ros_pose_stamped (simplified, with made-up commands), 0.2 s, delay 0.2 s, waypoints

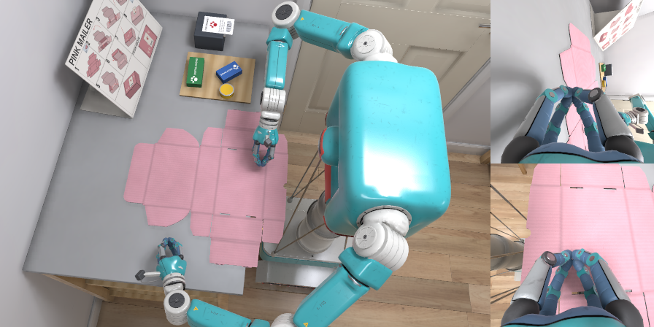R 310 -40 898, 5 64 -77, 73 -55 -41, 4, tips 0 -8 124, 8 0 124, 0 9 124, -8 0 124. L 565 260 903, 33 -86 -39, 56 -16 82, 1, tips 0 7 123, 7 0 123, 0 -7 123, -7 0 123. Base. Camera 365 531 2115, 0 -42 -91, -99 -10 5
right_pose: {position: {x: 0.3101, y: -0.0395, z: 0.8983}, orientation: {x: -0.866, y: -0.367, z: -0.155, w: 0.301}}
right_gripper: {position: 0.0037}
right_thumb: {thumb_x: 0.0000, thumb_y: -0.0080, thumb_z: 0.1238}
right_index: {index_x: 0.0075, index_y: 0.0000, index_z: 0.1243}
right_middle: {middle_x: 0.0000, middle_y: 0.0091, middle_z: 0.1242}
right_ring: {ring_x: -0.0081, ring_y: 0.0000, ring_z: 0.1237}
left_pose: {position: {x: 0.5648, y: 0.2599, z: 0.9031}, orientation: {x: 0.761, y: 0.343, z: -0.031, w: 0.549}}
left_gripper: {position: 0.0013}
left_thumb: {thumb_x: 0.0000, thumb_y: 0.0073, thumb_z: 0.1231}
left_index: {index_x: 0.0070, index_y: 0.0000, index_z: 0.1233}
left_middle: {middle_x: 0.0000, middle_y: -0.0074, middle_z: 0.1229}
left_ring: {ring_x: -0.0074, ring_y: 0.0000, ring_z: 0.1227}
base: {forward: 0.0000, left: 0.0000, turn_left: 0.000}

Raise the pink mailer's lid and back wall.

right_pose: {position: {x: 0.2785, y: -0.0059, z: 0.8832}, orientation: {x: -0.862, y: -0.361, z: -0.188, w: 0.301}}
right_gripper: {position: 0.0001}
right_thumb: {thumb_x: 0.0000, thumb_y: -0.0053, thumb_z: 0.1217}
right_index: {index_x: 0.0021, index_y: 0.0000, index_z: 0.1203}
right_middle: {middle_x: 0.0000, middle_y: 0.0068, middle_z: 0.1207}
right_ring: {ring_x: -0.0057, ring_y: 0.0000, ring_z: 0.1207}
left_pose: {position: {x: 0.5866, y: 0.2606, z: 0.8950}, orientation: {x: 0.675, y: 0.407, z: -0.117, w: 0.604}}
left_gripper: {position: 0.0000}
left_thumb: {thumb_x: 0.0000, thumb_y: 0.0038, thumb_z: 0.1211}
left_index: {index_x: 0.0015, index_y: 0.0000, index_z: 0.1202}
left_middle: {middle_x: 0.0000, middle_y: -0.0028, middle_z: 0.1206}
left_ring: {ring_x: -0.0023, ring_y: 0.0000, ring_z: 0.1199}
